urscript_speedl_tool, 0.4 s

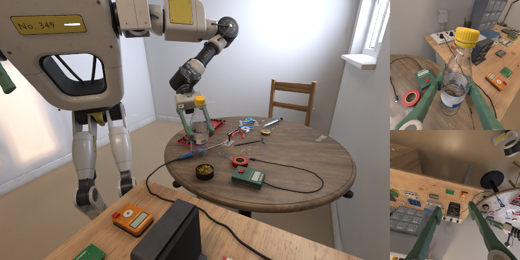R -490 42 443, 42 87 -28, 19 21 96, 70. L 2 243 555, 25 57 -79, -96 1 -29, 53. Camera 415, -3 39 92, 100 7 0

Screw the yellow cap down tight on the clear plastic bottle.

speedl(in_tool([0.000, 0.000, 0.000, 0.00, 0.00, 0.00]), a=5) # right
rq_move(111) # right
speedl(in_tool([0.009, -0.226, 0.016, 0.54, 0.05, -0.30]), a=5) # left
rq_move(150) # left
